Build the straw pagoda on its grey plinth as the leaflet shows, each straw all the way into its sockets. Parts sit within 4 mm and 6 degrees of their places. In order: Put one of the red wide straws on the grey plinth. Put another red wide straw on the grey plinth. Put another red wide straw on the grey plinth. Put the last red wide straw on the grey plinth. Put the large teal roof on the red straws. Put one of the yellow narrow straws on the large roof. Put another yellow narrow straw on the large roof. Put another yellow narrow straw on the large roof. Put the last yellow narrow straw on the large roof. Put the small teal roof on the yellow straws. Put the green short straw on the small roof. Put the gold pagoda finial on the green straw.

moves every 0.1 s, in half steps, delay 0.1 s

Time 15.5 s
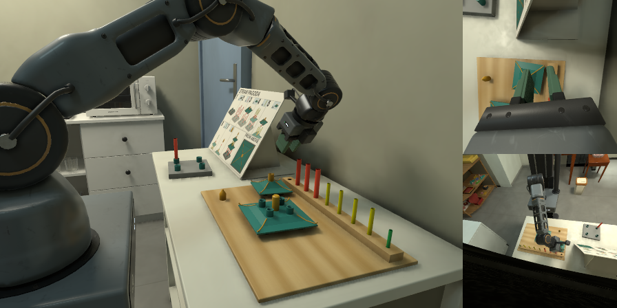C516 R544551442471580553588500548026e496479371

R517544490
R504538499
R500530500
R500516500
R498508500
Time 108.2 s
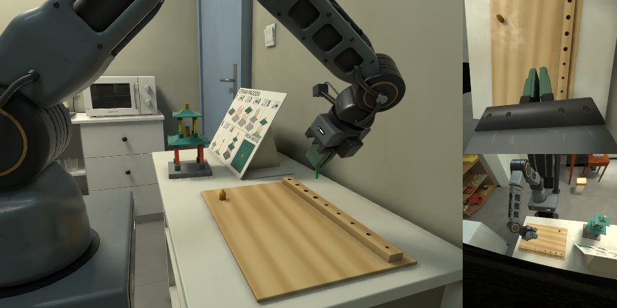C516 R542541399472580552588500547005e487458349

R416452596
R416452596
R416454596
R414454599
R414454599
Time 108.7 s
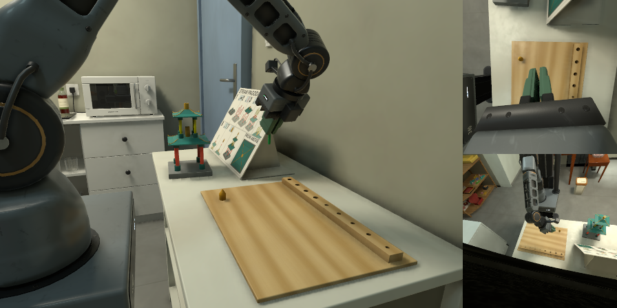C516 R520529424472580552588500547005e472450356

R416456598502500500500
R416458598
R416458598
R414458599
R414460599
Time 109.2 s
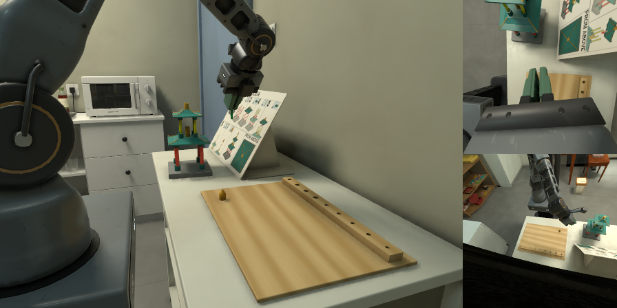C516 R497518450472580553588500547005e462448362

R414462599
R414464601
R414468601
R416474600
R418484596
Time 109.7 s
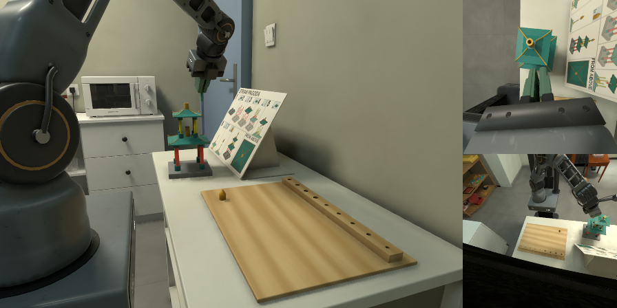C516 R475509476471580552588500548005e456452374

R433498580
R459508549
R485512520
R499512504
R502512500
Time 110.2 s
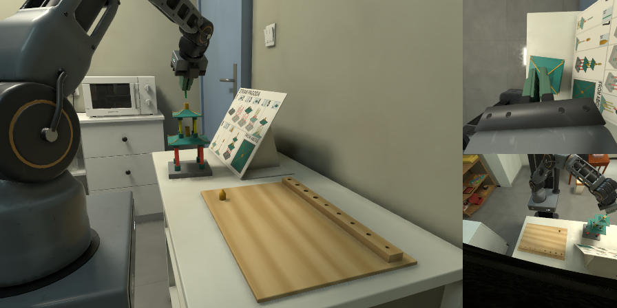C516 R465510487471580553588500547005e454457381

hold
R502502498
hold
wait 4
R500504500
R500510498
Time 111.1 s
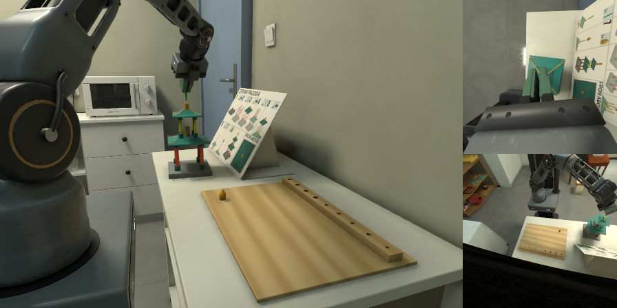C516 R465511487471580553588500547005e454457381

R500512498
R502512500
R502518500
R500524500
R498526498
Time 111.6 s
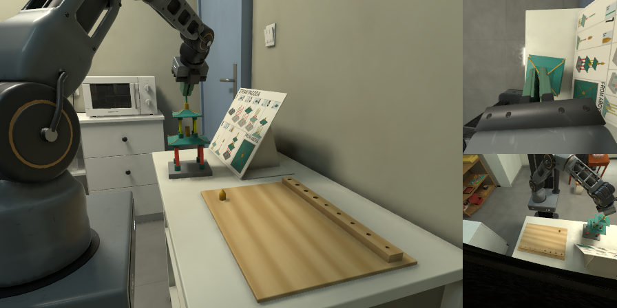C516 R465515487471580553588500547005e455457382

R500524500
R500516500
hold
hold
hold
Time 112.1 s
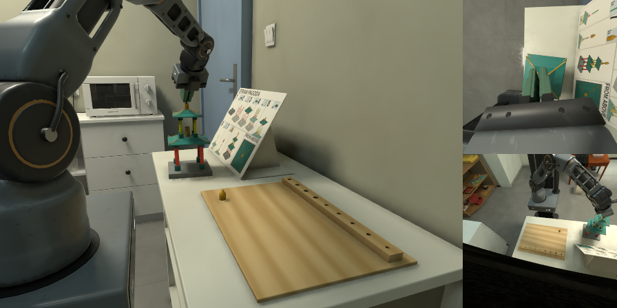C516 R465518487471580553588500547005e455458382

R500500500500500500500
hold
hold
hold
R500500500500500500529
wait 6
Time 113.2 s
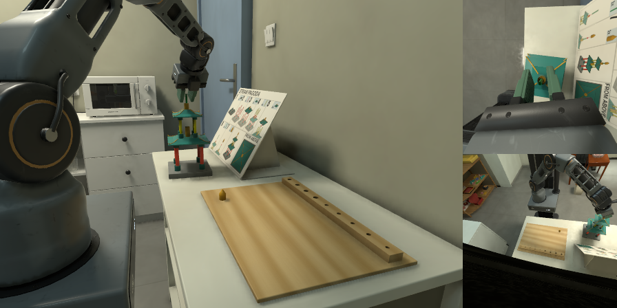C516 R465519487471580553588500547033e455458382

hold
R500494500
R500480500
R502468498
R503466492
